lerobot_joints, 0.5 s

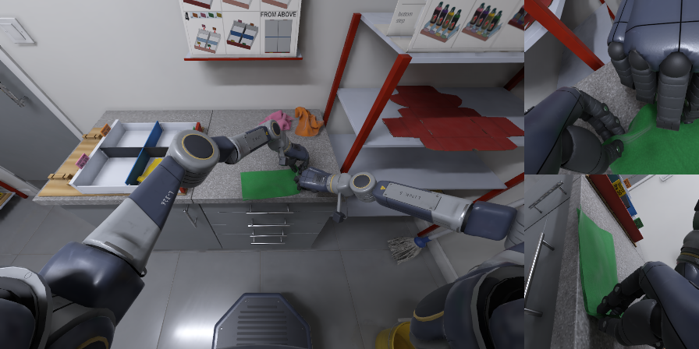R joints 60 74 -120 90 -44 11 85, 519 -151 28, 43 13 -89, 30 91 28, 0, tips 15 38 125, 25 52 126, 5 55 126, -10 43 56, -22 42 51. L joints -16 78 -123 17 -22 47 111, 606 -143 25, 1 -5 -100, -19 98 -5, 0, tips 16 -41 123, 24 -56 125, 6 -56 124, -10 -43 56, -22 -42 51. Torso joints 649. Base. Head 0 52. Camera 110 -2 633, 61 0 -79, 0 -100 0
{"right_j1.pos": 59.6, "right_j2.pos": 74.3, "right_j3.pos": -119.9, "right_j4.pos": 90.0, "right_j5.pos": -43.7, "right_j6.pos": 11.3, "right_j7.pos": 84.8, "right_grip.pos": 0, "right_thumb_x.pos": 15.2, "right_thumb_y.pos": 38.0, "right_thumb_z.pos": 125.3, "right_index_x.pos": 24.8, "right_index_y.pos": 51.8, "right_index_z.pos": 126.0, "right_middle_x.pos": 4.8, "right_middle_y.pos": 54.5, "right_middle_z.pos": 125.5, "right_ring_x.pos": -10.1, "right_ring_y.pos": 43.3, "right_ring_z.pos": 55.8, "right_little_x.pos": -21.9, "right_little_y.pos": 42.2, "right_little_z.pos": 51.0, "left_j1.pos": -16.3, "left_j2.pos": 77.7, "left_j3.pos": -122.6, "left_j4.pos": 17.4, "left_j5.pos": -22.1, "left_j6.pos": 46.5, "left_j7.pos": 110.6, "left_grip.pos": 0, "left_thumb_x.pos": 16.2, "left_thumb_y.pos": -41.5, "left_thumb_z.pos": 122.6, "left_index_x.pos": 24.4, "left_index_y.pos": -56.4, "left_index_z.pos": 125.2, "left_middle_x.pos": 6.1, "left_middle_y.pos": -55.8, "left_middle_z.pos": 124.4, "left_ring_x.pos": -10.0, "left_ring_y.pos": -43.2, "left_ring_z.pos": 56.0, "left_little_x.pos": -21.8, "left_little_y.pos": -41.9, "left_little_z.pos": 51.1, "t1.pos": 648.6, "forward.pos": 0.0, "left.pos": 0.0, "turn_left.pos": 0.0, "pan.pos": 0.0, "tilt.pos": 52.0}

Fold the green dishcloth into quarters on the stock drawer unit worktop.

{"right_j1.pos": 57.7, "right_j2.pos": 77.6, "right_j3.pos": -122.9, "right_j4.pos": 90.2, "right_j5.pos": -24.7, "right_j6.pos": 9.3, "right_j7.pos": 69.2, "right_grip.pos": 0, "right_thumb_x.pos": 18.0, "right_thumb_y.pos": 63.6, "right_thumb_z.pos": 114.6, "right_index_x.pos": 21.3, "right_index_y.pos": 39.7, "right_index_z.pos": 121.1, "right_middle_x.pos": 4.9, "right_middle_y.pos": 42.2, "right_middle_z.pos": 119.4, "right_ring_x.pos": -10.0, "right_ring_y.pos": 42.9, "right_ring_z.pos": 55.8, "right_little_x.pos": -21.2, "right_little_y.pos": 41.3, "right_little_z.pos": 51.6, "left_j1.pos": -16.2, "left_j2.pos": 78.0, "left_j3.pos": -122.7, "left_j4.pos": 17.9, "left_j5.pos": -22.2, "left_j6.pos": 46.5, "left_j7.pos": 110.8, "left_grip.pos": 0, "left_thumb_x.pos": 17.2, "left_thumb_y.pos": -55.5, "left_thumb_z.pos": 116.6, "left_index_x.pos": 22.1, "left_index_y.pos": -46.9, "left_index_z.pos": 121.3, "left_middle_x.pos": 5.7, "left_middle_y.pos": -48.8, "left_middle_z.pos": 121.0, "left_ring_x.pos": -10.2, "left_ring_y.pos": -43.1, "left_ring_z.pos": 55.6, "left_little_x.pos": -21.1, "left_little_y.pos": -41.1, "left_little_z.pos": 51.9, "t1.pos": 646.9, "forward.pos": 0.0, "left.pos": 0.0, "turn_left.pos": 0.0, "pan.pos": -0.1, "tilt.pos": 52.0}
